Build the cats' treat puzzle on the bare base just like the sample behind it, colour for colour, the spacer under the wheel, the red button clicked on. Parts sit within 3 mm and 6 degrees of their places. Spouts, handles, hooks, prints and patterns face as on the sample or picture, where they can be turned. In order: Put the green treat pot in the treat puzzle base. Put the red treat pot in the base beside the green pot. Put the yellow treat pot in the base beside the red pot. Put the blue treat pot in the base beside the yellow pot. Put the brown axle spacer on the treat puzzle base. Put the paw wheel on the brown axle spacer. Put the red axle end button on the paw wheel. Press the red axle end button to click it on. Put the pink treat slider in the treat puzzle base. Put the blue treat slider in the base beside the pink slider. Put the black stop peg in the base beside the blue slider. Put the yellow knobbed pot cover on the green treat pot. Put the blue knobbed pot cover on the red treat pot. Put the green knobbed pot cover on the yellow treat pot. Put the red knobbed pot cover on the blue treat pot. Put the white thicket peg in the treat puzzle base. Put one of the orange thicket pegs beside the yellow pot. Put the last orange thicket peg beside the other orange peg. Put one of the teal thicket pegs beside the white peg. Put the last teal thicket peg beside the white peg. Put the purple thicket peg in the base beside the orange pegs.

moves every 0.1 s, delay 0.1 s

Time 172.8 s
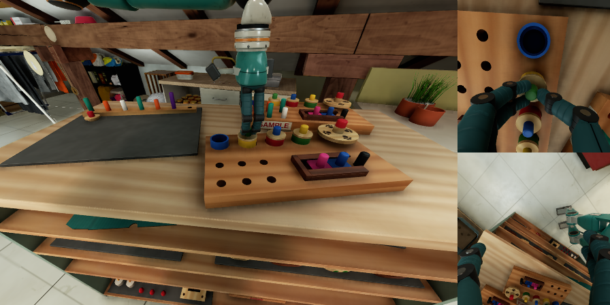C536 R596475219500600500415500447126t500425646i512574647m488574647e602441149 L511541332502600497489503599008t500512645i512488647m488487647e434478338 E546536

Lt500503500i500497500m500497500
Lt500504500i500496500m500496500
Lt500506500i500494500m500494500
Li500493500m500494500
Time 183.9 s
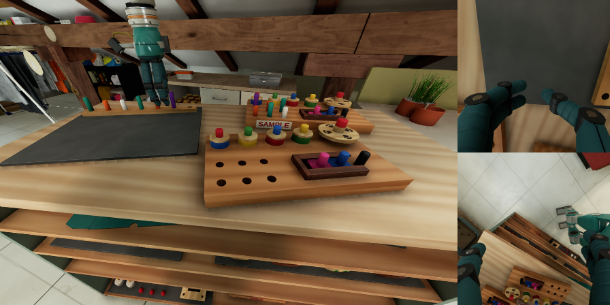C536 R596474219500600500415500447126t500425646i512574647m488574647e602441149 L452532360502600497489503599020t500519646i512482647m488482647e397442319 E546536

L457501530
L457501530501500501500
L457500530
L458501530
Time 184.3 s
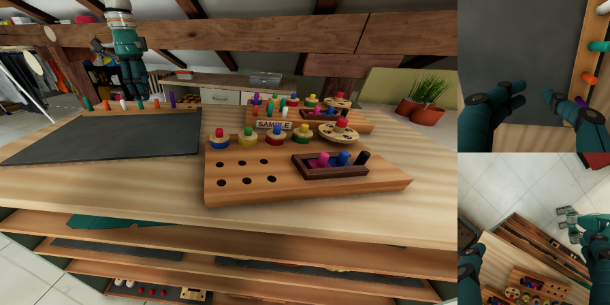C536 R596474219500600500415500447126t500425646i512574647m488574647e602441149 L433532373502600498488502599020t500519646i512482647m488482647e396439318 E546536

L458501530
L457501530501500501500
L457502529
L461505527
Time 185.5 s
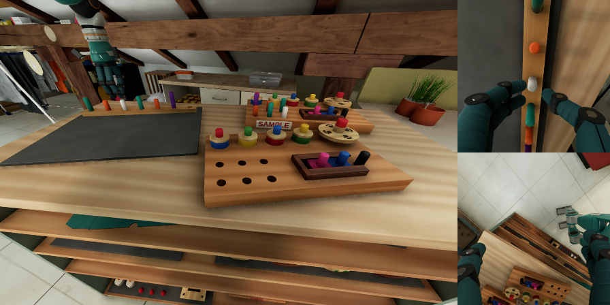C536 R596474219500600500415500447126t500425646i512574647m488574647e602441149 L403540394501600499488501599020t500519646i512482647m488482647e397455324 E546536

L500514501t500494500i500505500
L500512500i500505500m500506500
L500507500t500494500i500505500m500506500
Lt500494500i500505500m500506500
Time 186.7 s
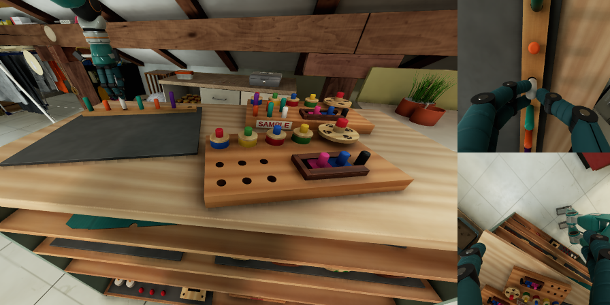C536 R596474219500600500415500447126t500425646i512574647m488574647e602441149 L404538393501600499488501599005t500511645i512489646m488489647e397453323 E546536

L527476478
L536484470
L541491466
L543496465t500492497i500506498m500507497
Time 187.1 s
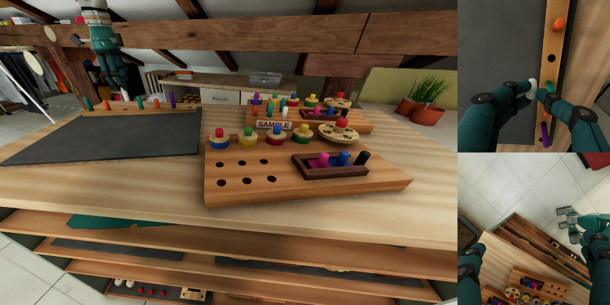C536 R596474219500600500415500447126t500425646i512574647m488574647e602441149 L418530382500600500488500599005t500511645i512489646m488489647e396439317 E546536

L544499465e498488493
L544500465t500491496i500507498m500508497
L543500465
L543502465
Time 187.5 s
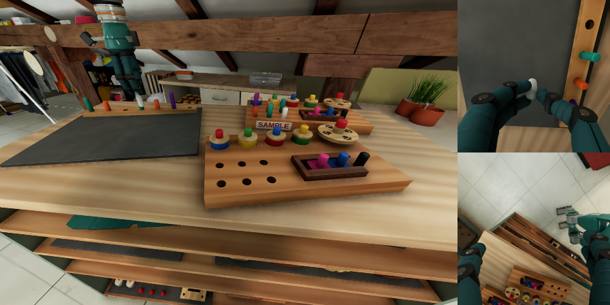C536 R596475219500600500415500447126t500425646i512574647m488574647e602441149 L437530366500600500488500599005t500511645i512489646m488489646e395435315 E546536

L544500465
L543500466
L542500466
L543501466
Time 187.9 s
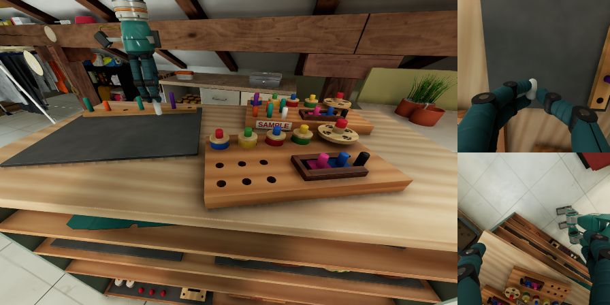C536 R596475219500600500415500447126t500425646i512574647m488574647e602441149 L456530351500600499489501599005t500511645i512489647m488489646e396440318 E546536

L543500466
L543500466e513531520
L543500466
L543500465
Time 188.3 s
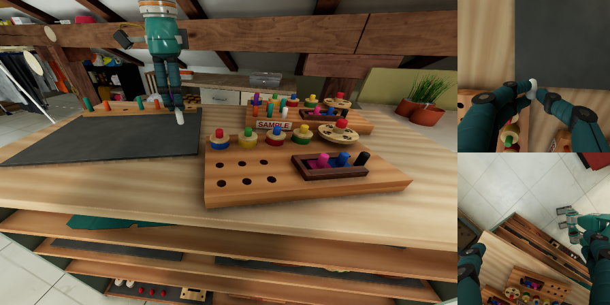C536 R596475219500600500415500447126t500425646i512574647m488574647e602441149 L475529336500600499489501599005t500511645i512489647m488489646e403454327 E546536

L543500466
L543501466
L543501466
L542500467
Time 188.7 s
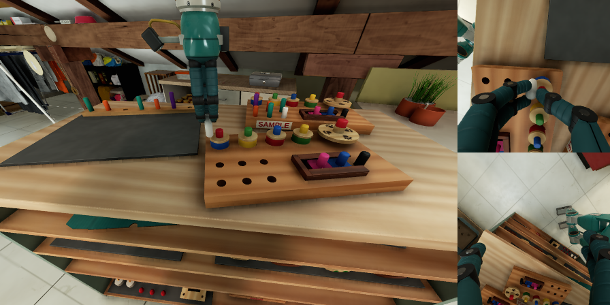C536 R596475219500600500415500447126t500425646i512574647m488574647e602441149 L494529321500600499489501599005t500511645i512489647m488489646e420471336 E546536

L541501468e552522509
L537502471e549517505
L530503476500500499500
L523506480
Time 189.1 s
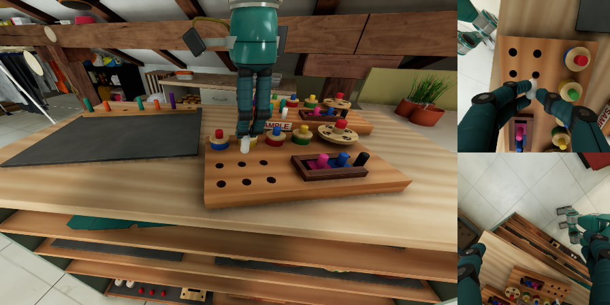C536 R597475219500600500415500447126t500425646i512574647m488574647e602441149 L510530308499600499489501599005t500511645i512489647m488489646e442480339 E546536

L520507484
L518511486
L513514490
L507514494
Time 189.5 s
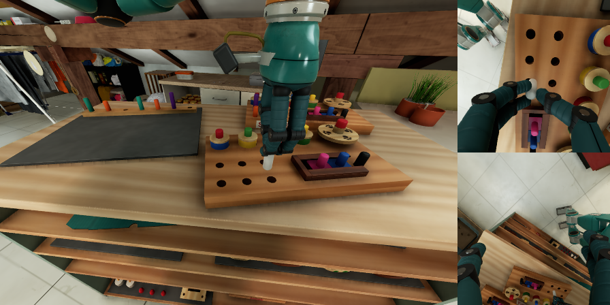C536 R596475219500600500415500447126t500425646i512574647m488574647e602441149 L518535302499600500489500599005t500511645i512489647m488489646e452485337 E546536

L503509498
hold
L500501500
hold
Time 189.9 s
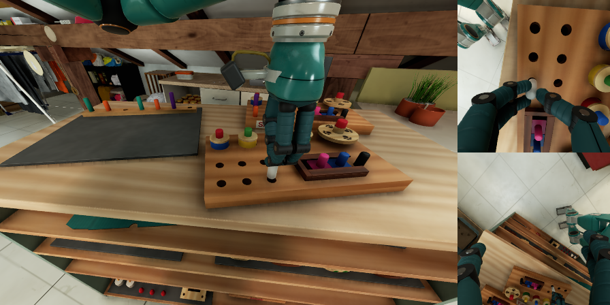C536 R596475219500600500415500447126t500425646i512574647m488574647e602441149 L519537301500600499489501599005t500511645i512489647m488489646e452486337 E546536

Lt500490496i500509496m500509497
L501500500499501501500t500489495m500509496
L501501501498501502500
L502502501498500502500m500509496
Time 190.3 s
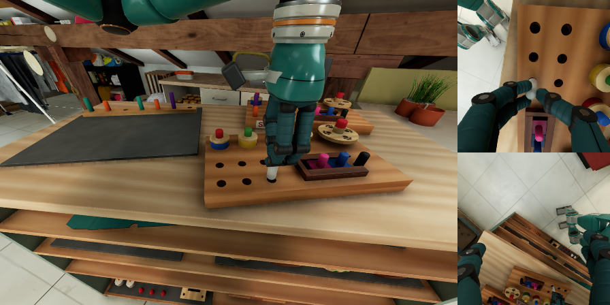C536 R596475219500600500415500447126t500425646i512574647m488574647e602441149 L519537301498600498490502599004t500511645i512490646m488490646e453486337 E546536

L502502501498499502500
L501504501
L501506501
L500508500
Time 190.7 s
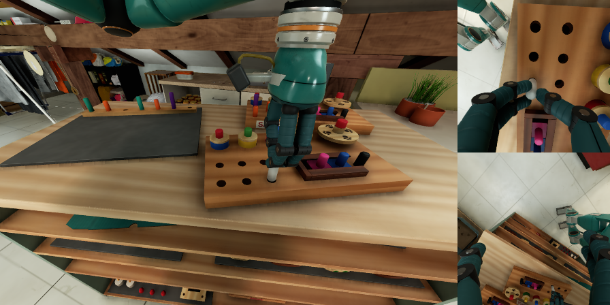C536 R596475219500600500415500447126t500425646i512574647m488574647e602441149 L519539301496600496489503599004t500511645i512490646m488490646e453487336 E546536

L499510499
L498512499
L499513500
L499510500
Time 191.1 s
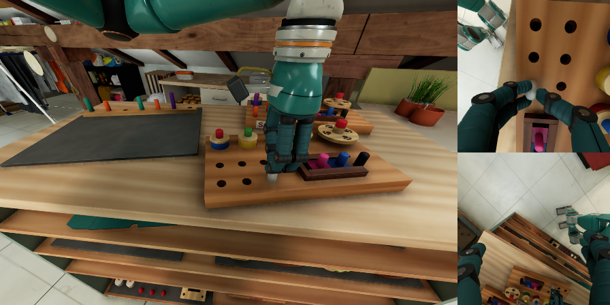C536 R596475219500600500415500447126t500425646i512574647m488574647e602441149 L519542301497600496489503599004t500510645i512490646m488490646e453489336 E546536

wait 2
L500502500t500492497i500507498m500507498
L500501500t500497499i500502499m500502499
L501501500t500501500i500499500m500499500
Lt500502500i500498500m500498500
Lt500503500i500497500m500497500
